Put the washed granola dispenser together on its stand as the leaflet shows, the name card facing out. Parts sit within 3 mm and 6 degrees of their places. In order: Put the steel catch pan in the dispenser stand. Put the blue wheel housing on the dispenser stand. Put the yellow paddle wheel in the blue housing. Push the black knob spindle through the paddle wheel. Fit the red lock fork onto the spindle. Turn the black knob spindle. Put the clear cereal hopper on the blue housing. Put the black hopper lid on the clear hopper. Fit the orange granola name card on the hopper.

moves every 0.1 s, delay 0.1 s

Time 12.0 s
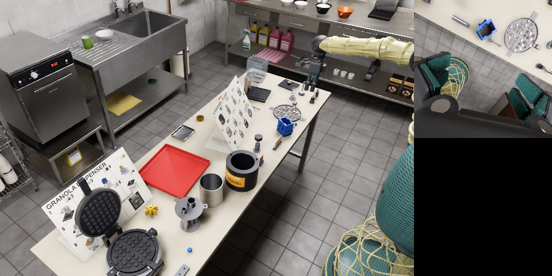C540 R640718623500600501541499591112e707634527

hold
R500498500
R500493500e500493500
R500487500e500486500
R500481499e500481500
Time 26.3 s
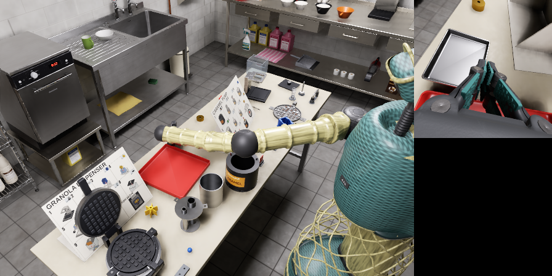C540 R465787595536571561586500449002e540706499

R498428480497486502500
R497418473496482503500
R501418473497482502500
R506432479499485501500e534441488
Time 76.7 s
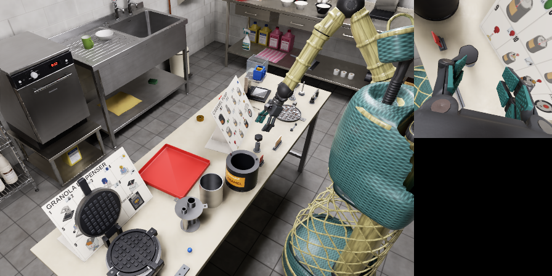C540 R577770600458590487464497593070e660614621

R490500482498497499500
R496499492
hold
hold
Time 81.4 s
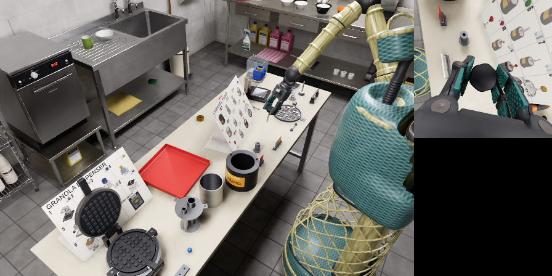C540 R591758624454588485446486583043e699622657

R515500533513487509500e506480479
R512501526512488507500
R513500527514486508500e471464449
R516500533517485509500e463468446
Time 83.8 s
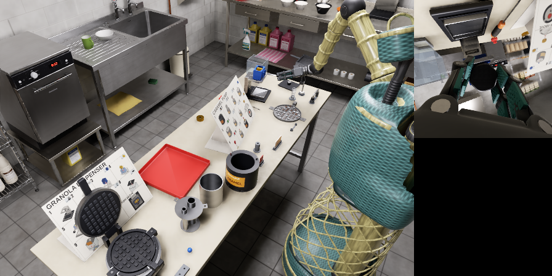C540 R621761720409536518464450421043e682631659

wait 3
R499499499
hold
R500500499
R500500499
hold
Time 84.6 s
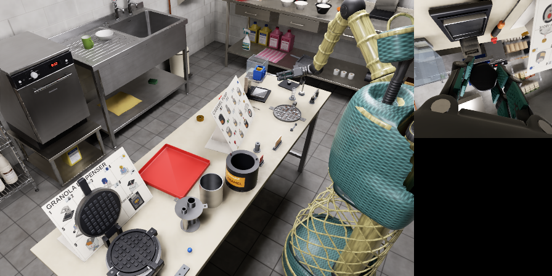C540 R621761720409537518464450421043e682631659

R499499500501500500500
R497499500504500499500
R495499501506500498500
R494500501506500497500
R494500501506499497500
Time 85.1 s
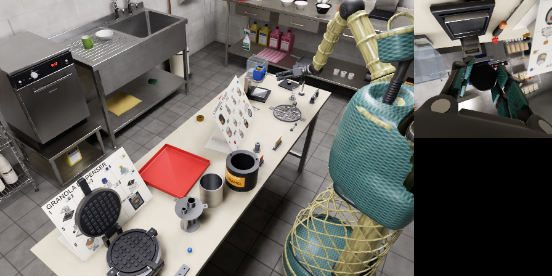C540 R620761720409537520464454419043e680631658

R495499501505499498500
R495499502
R495499502
R494500502
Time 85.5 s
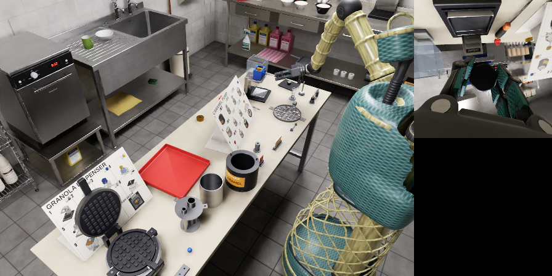C540 R618761721410538522463461416043e676631656

R494500502
R494500502
R495499502
R495499502
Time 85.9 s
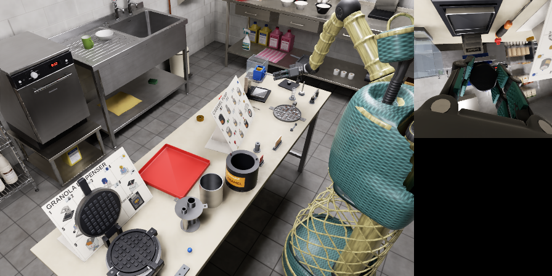C540 R616761722410538522463461416043e675632656

R495500502
R495500502
R495499502e501501501
R494499502
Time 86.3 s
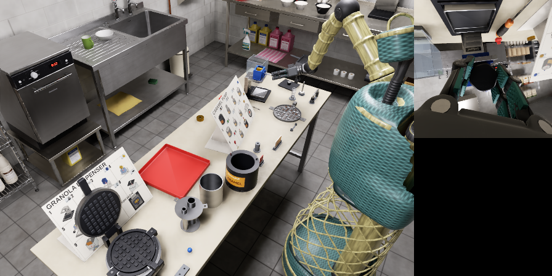C540 R613761723410538522463461416043e674633656

R495499502
R495499502
R495500502
R495500502
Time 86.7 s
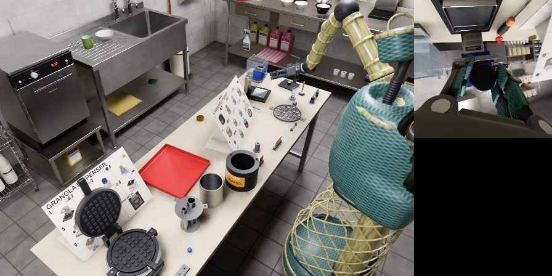C540 R611761724410538522463461416043e673633656

R494499502
R494499502
R495499502
R495500502
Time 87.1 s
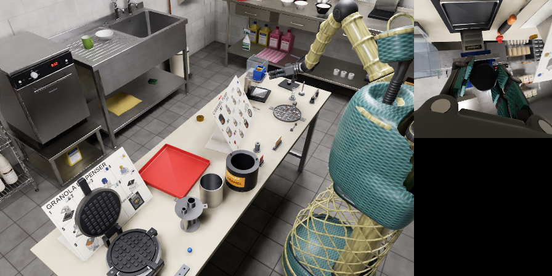C540 R608761725410538522463461416043e672634656

R495500502
R494500501
R494499501
R495499502
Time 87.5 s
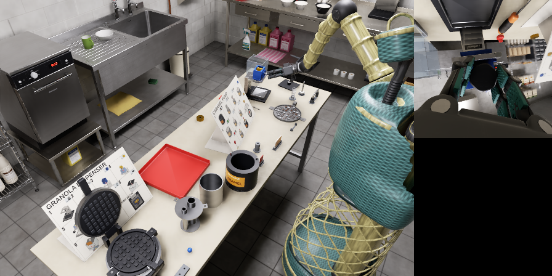C540 R606761726410538522463461416043e671634656

R495500502
R495500502
R495499502
R495499502
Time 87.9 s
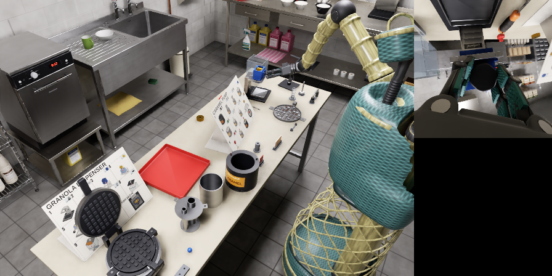C540 R604761727410538522463461416043e670635656

R495500502
R496500502
hold
R500500499
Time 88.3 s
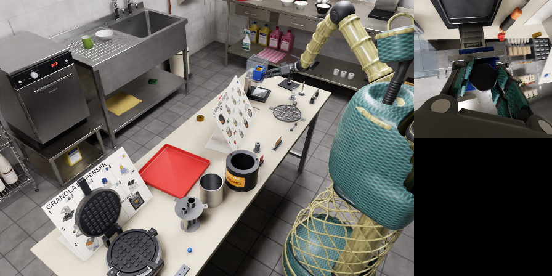C540 R602761728410538521463461416043e669636656

hold
hold
R500499500
hold
hold
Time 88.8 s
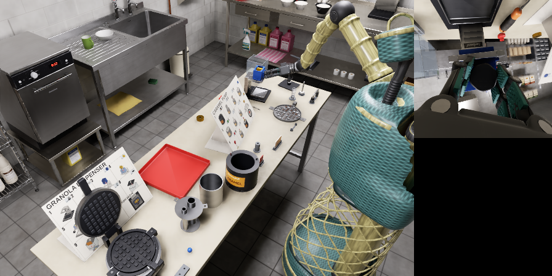C540 R602761728410538522463461416043e669636656

R500499500509500496500
R500499500519501492500
R499499498525501488500
R498500498527501487500
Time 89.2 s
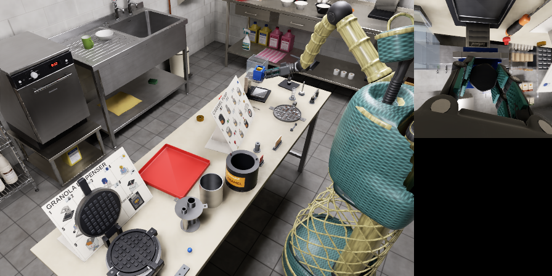C540 R603761728412540527461474411043e664635652

R498501499525501487500
R499501500522501489500
R500500499514500494500e478506482
R499501499503500498500
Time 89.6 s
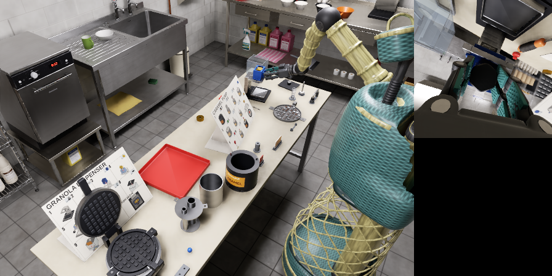C540 R602760728420541544460517410043e646637637

R500503500491500504500
R500503500485500507500
R499501500488499505500
hold
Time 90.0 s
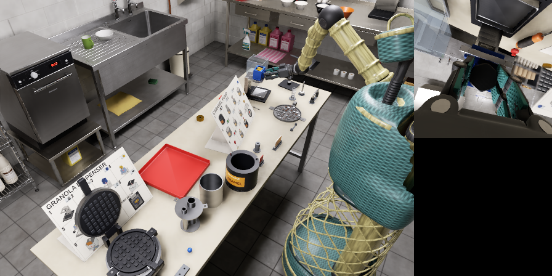C540 R602761728418542538459503409043e650636641

R499501499499500500500
hold
hold
R500499499487500505500
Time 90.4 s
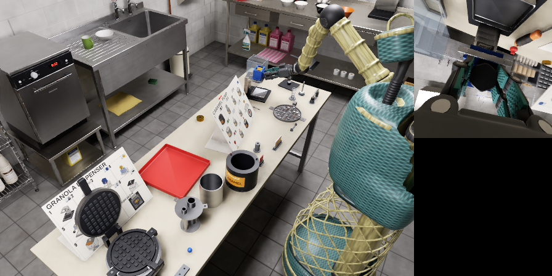C540 R602761728417542538459501409043e652636642

R500498500477500510500
R501498501483499508500e532499525
R500500499495498503500
R498502498511499495500
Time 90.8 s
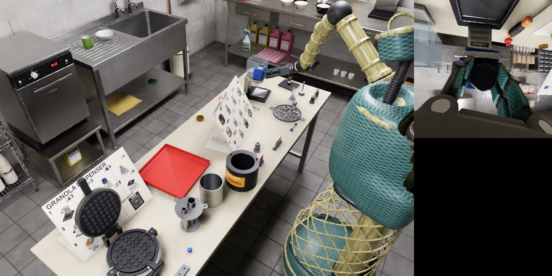C540 R603760728413540529460477411043e663634650

R497503498521500490500
R498501499517500492500
hold
R500501501
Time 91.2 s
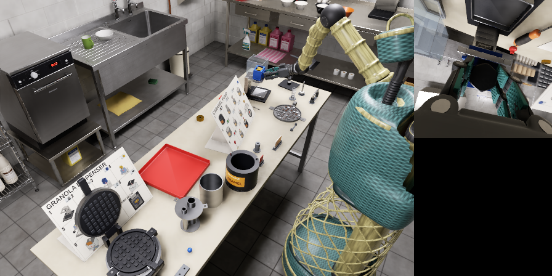C540 R602761727417542537459500409043e654635643

hold
hold
R499500499500500500519
R500500500500500500500
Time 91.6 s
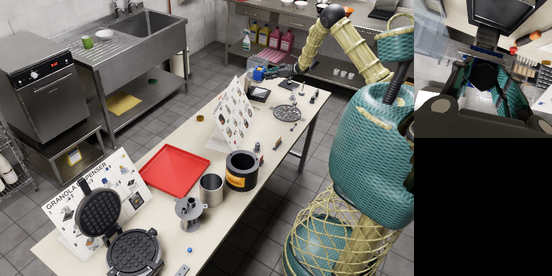C540 R602761728417542537459501409043e653635643

hold
hold
hold
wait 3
R502500498
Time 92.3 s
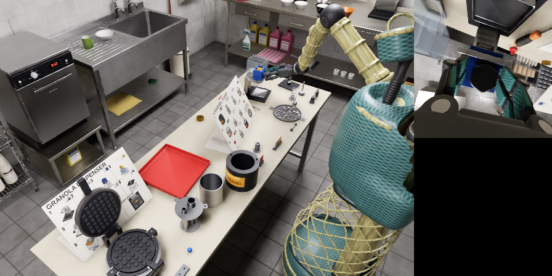C540 R602761728417542537459501409062e653635643

R506500496
R511500494
R515499492
R518498488e509492500
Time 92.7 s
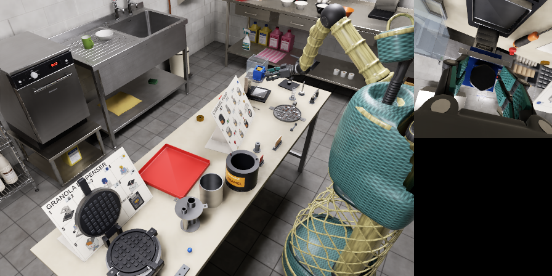C540 R605761726417542537459501409062e653635643

R520498483499500500466
R518495475497500500500
R513491466494500500500
R507488454489500499500e513473478
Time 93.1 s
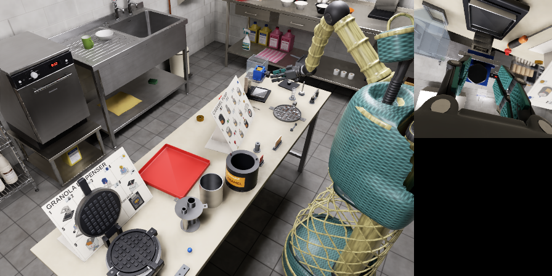C540 R613760719417542537459499409043e657630641

R503486445484500498500e518467473
R500486438480500497500e520465469
R497488436477501496500
R494491435475503495500
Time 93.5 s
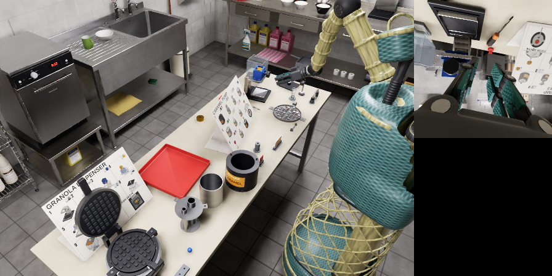C540 R615756700418550530458484411028e663617630

R492494435474505493500
R491497435474507491500
R489499435475510489500e523477473
R487501435476513486500e522480475
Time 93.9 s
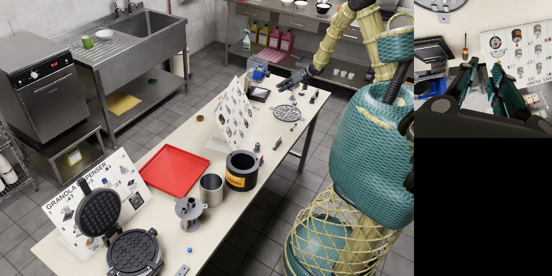C540 R613753672424564514450457425028e671605615

R487503437477516485500
R486506442480518485500
R486508446483519485500
R485509447485522484500
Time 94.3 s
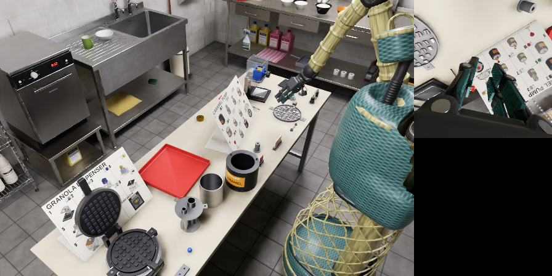C540 R607754642443582504424449459028e678598607

R483510445486525483500
R481511444488528483500e497520543
R479514442489529483500e467518511
R477517438491528483500e451517491
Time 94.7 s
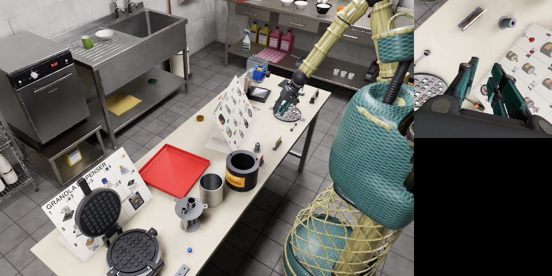C540 R601759619466594504406466501028e683603622

R475518439492528483500e446519482
R476520444494525486500e445520476
R474521446495521489500e447522473
R472522447497515492500e451522471
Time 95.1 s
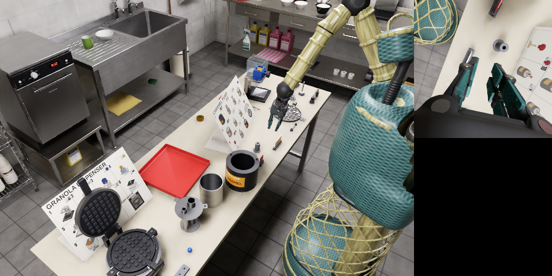C540 R591767594491600502410491543028e660610613

R470523447498509495500e454526476
R471522453499504498500e462530493
R474519461499502500500e468533509
R480515470e476530515
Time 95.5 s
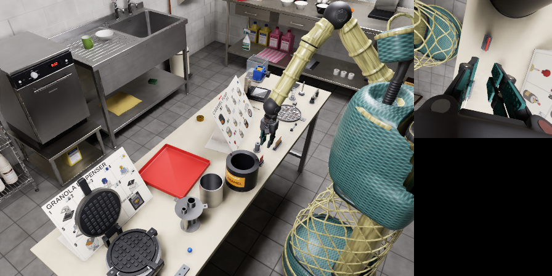C540 R578776571500600501418500557028e641621604

R485510480e484523514
R491506488e491515510
R496502496
hold
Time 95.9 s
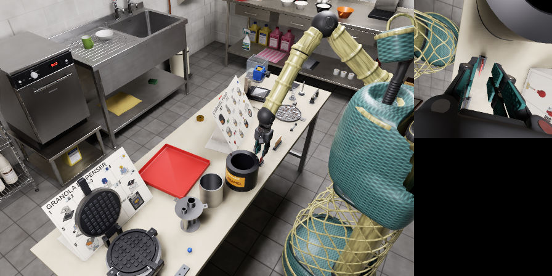C540 R572781562500600500418500557028e633632609

hold
hold
hold
hold
R501500501
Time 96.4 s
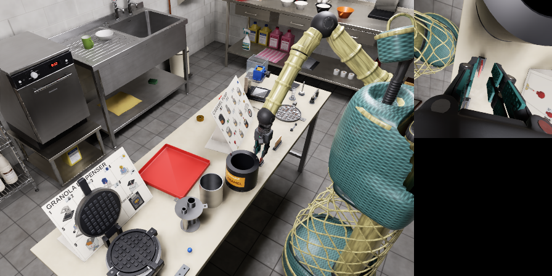C540 R571781561500600500418500557028e633632609

hold
hold
hold
R500502499
R500506498
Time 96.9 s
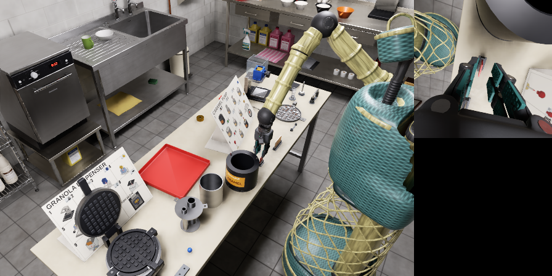C540 R572782562500600500418500557028e633632609

R499510498500499499500
R499513498e492513506
R500514498e492515510
R501513499e493513509
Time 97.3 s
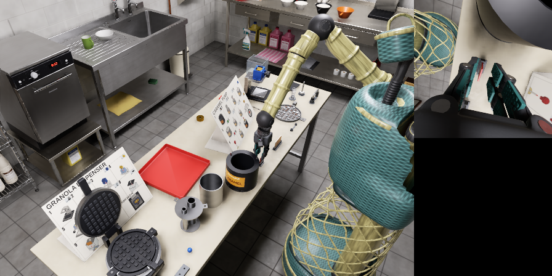C540 R571786561501600500417501556028e630635609

R501509500e495510508
R500506500e497508508
Re499505505
hold
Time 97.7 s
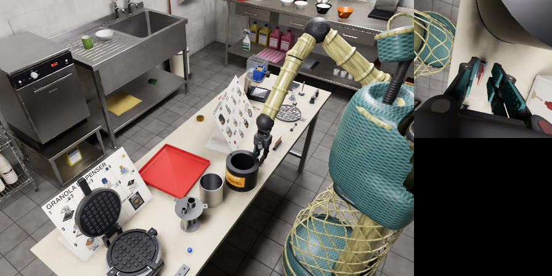C540 R572790561501600500417501556028e628640613

hold
R500500499500500500472
hold
R500500500
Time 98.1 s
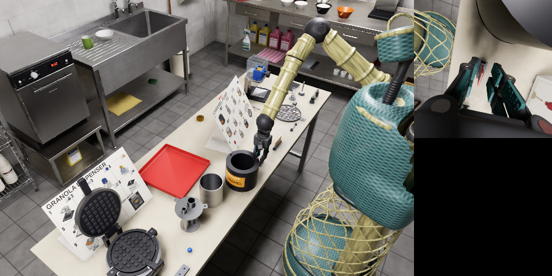C540 R571790561501600500417501556020e628640614

hold
hold
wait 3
R500497500
R500493500
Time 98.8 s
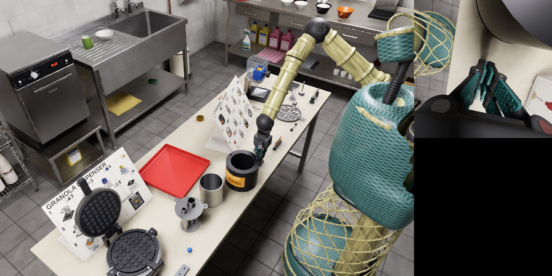C540 R571790561501600500417501556003e628640614

R500486500
R501481501
R502475507
R502470514
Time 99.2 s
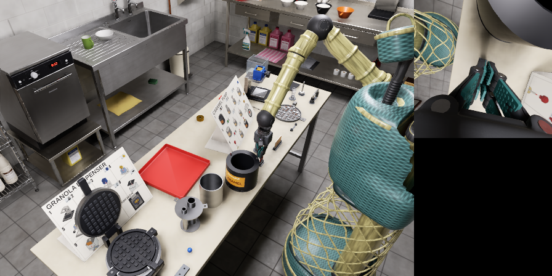C540 R572785561500600500417500556003e631637615

R503467526500499500500e528487528
R506467538e533489536
R508469549500499500500
R508472556
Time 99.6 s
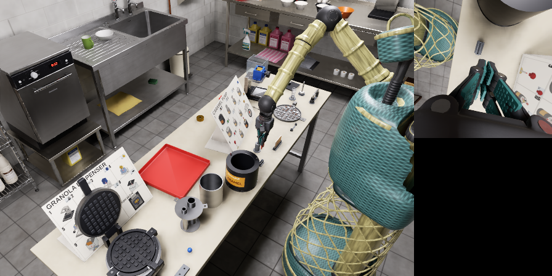C540 R573769574500600500417500555003e642631626

R509475559500499499500
R509477560500498499500e541500539
R509478561e541502537
R509479563501498500500e541503533
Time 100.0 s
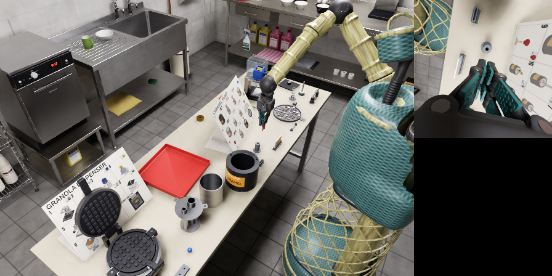C540 R577759596500600499416501554003e660629643

R509480562501497500500e539504529
R509480561e538505527
R509481562501498499500e536506524
R509482563e534508522
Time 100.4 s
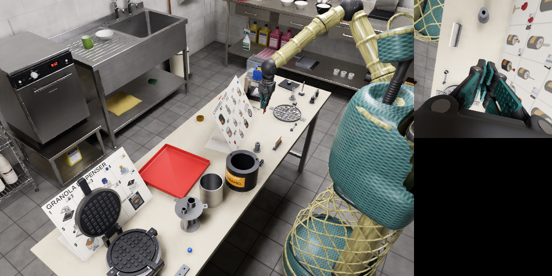C540 R581749627500600499414500551003e678631658

R509482563501498500500
R509482563501498500500
R509483564501498500500
R509484564501498500500e524512517
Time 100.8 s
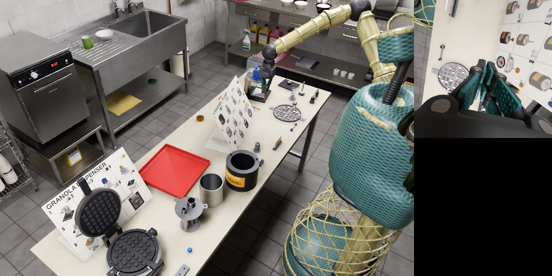C540 R585741654500600499412501548003e693635667

R509485564501498500500e521514516
R509486564501498500500e517513513
R509487563501498500500e513512511
R509487563501498500500e510512510
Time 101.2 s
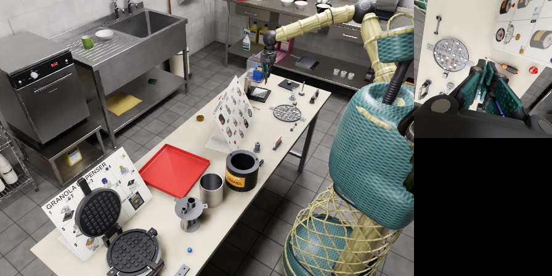C540 R589735682500600499411500545003e703641674

R509489564501498500500e507514510
R509492563e503515510
R508497560501499500500e499515510
R507503554e496516509
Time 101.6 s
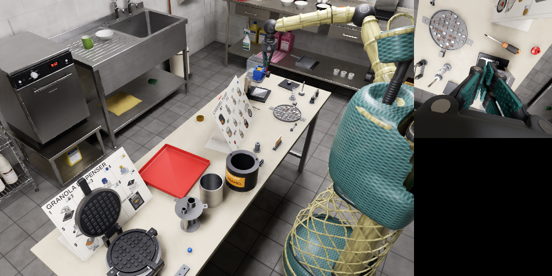C540 R593731706500600499410501543003e707647679

R505509541501499500500e495515508
R503511529
R501510515
R500508505
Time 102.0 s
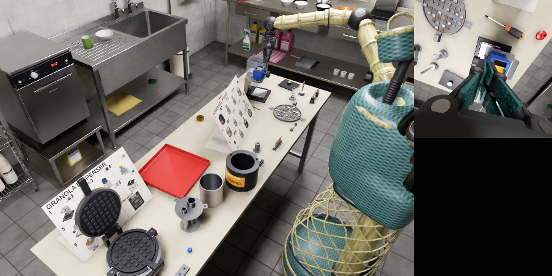C540 R596734727500600499409501542003e705654682

R499504500
R499501499
hold
hold
hold
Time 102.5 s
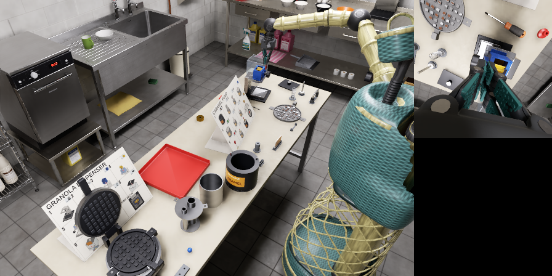C540 R596736727500600500409500542003e705655683

hold
hold
R499499498
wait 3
R500500500499500500500
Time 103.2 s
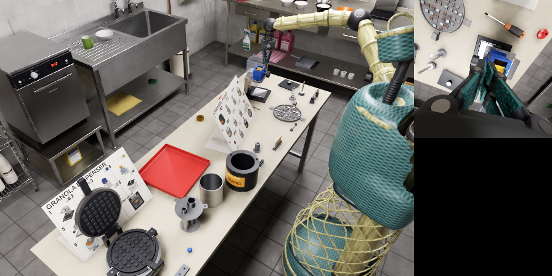C540 R596736727500600500409500542003e705654683

R499502501497500501500
R499504502494500503500
R499504503492500504500
R499504503491500505500
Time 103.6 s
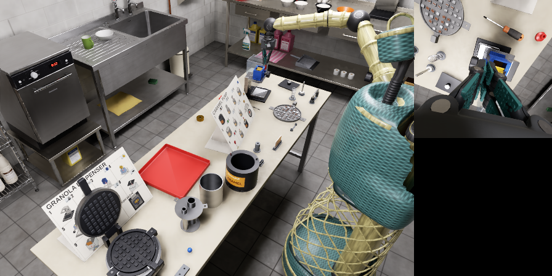C540 R595737727498600494409501542003e705657684

R499504502492500505500
R499504502492500504500
R499504501495499503500
R500505501
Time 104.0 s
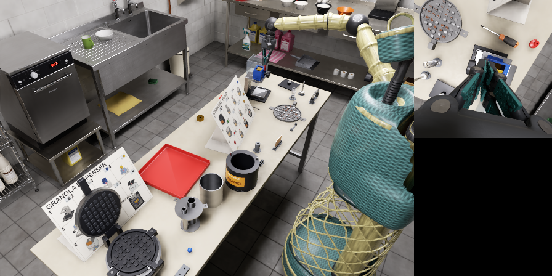C540 R595739728492598483409500542003e706663687

R500505499
R498503500
hold
R500500503
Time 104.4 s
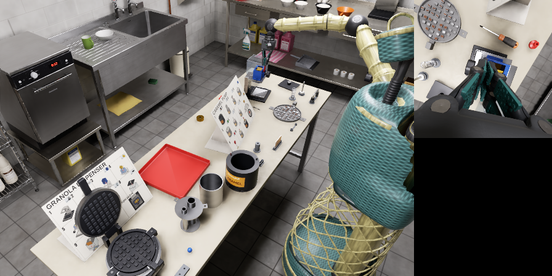C540 R594741729491598481409500541003e706664687

R502500504
R501501502501500499500
R499502499504500498500
R498502496506500497500
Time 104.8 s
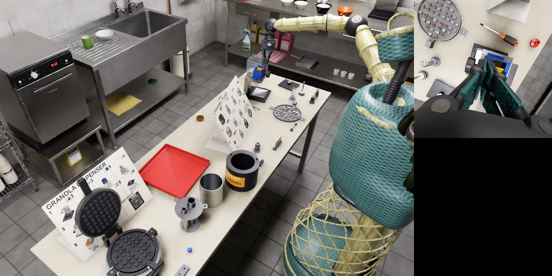C540 R595741730492598482409500541003e706665688

R498503495506500497500e497494497
R498503496506500497500e497496497
R498504496505500498500
R499504496505500498500
